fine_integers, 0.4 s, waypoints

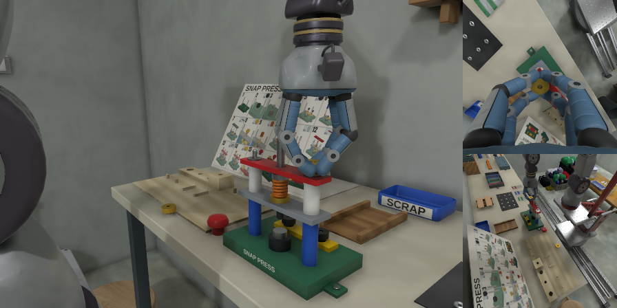R 665 -34 992, 0 0 -100, -80 60 1, 0, tips 19 -7 145, 18 7 145, -18 8 145, -18 -8 145. Camera 325 -316 1104, 57 79 -22, 81 -59 -2
66490,-3411,99194,13973,-28129,-90,0,1915,-680,14452,1842,693,14524,-1842,830,14496,-1842,-818,14486

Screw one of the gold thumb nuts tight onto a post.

66572,-3367,99283,-825,-31416,-92,0,1814,476,13900,1842,-1257,13475,-1842,-1126,13503,-1842,1040,13535
